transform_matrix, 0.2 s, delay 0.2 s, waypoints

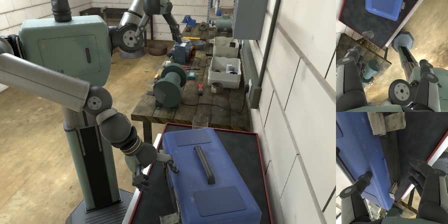R 589 181 1125, 5 46 -89, -26 -85 -45, 84, tips 0 -55 144, 23 47 147, 0 47 147, -23 47 147. L 290 292 1455, 0 0 -100, 0 -100 0, 126, tips 0 76 145, 23 -74 147, 0 -74 147, -23 -74 147. Camera 1087 12 1687, -79 31 -53, 37 93 0
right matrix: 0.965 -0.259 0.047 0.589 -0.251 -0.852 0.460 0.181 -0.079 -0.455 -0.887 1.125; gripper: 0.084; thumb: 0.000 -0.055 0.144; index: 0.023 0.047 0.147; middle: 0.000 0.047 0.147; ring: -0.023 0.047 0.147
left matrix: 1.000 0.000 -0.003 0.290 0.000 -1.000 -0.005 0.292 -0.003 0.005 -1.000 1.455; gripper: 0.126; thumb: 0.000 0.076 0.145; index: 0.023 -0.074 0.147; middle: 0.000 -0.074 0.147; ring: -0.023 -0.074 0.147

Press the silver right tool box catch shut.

right matrix: 0.965 -0.260 0.032 0.559 -0.248 -0.865 0.436 0.175 -0.085 -0.429 -0.899 1.116; gripper: 0.071; thumb: 0.000 -0.042 0.146; index: 0.023 0.047 0.146
left matrix: 1.000 0.000 -0.002 0.291 0.000 -1.000 -0.004 0.291 -0.002 0.004 -1.000 1.455
